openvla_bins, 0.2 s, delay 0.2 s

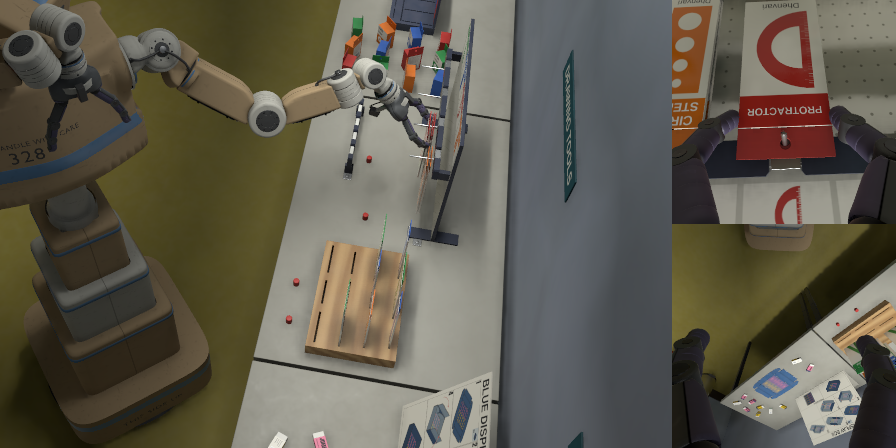R -470 -178 1474, -2 64 77, 84 -41 36, 126, tips 0 -74 146, 0 74 147. L 233 -242 2003, 65 52 56, 15 -81 57, 77, tips 0 47 146, 0 -46 147. Base. Camera 1729, 7 -57 -82

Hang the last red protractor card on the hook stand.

128 128 128 128 128 128 255 128 128 128 128 128 128 128 128 128 128 128 128 169 128 132 128 128 123 128 128 128 128
